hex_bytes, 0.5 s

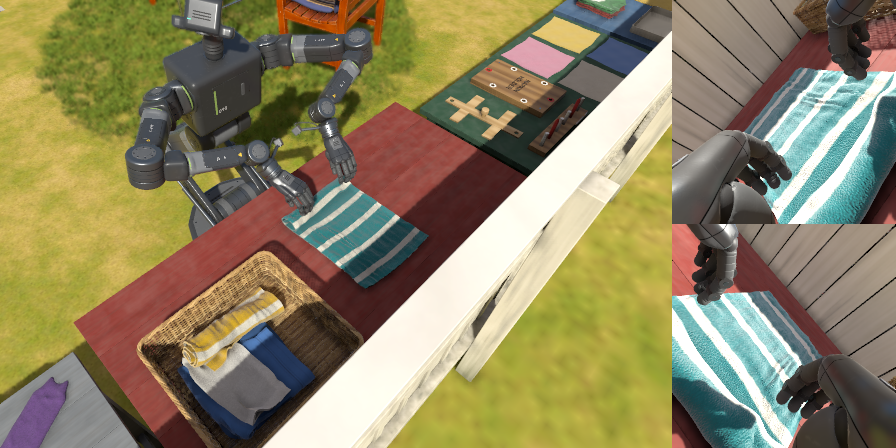R -96 1096 927, 14 98 -13, 90 -18 -39, 44, tips 15 17 125, 21 76 125, 4 76 125, -12 77 122, -28 79 109. L 28 1096 1060, 14 98 -13, -43 18 89, 44, tips 15 -17 124, 21 -76 125, 4 -76 125, -13 -76 122, -27 -78 109. Base. Camera 1951, 1 79 61, 100 -2 0

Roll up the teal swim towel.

83675D7D27D77EF80089480080080080080080080080080080080080080080080083F89C7DB82B7FA7FE8A6800800800800800800800800800800800800800800800800800800
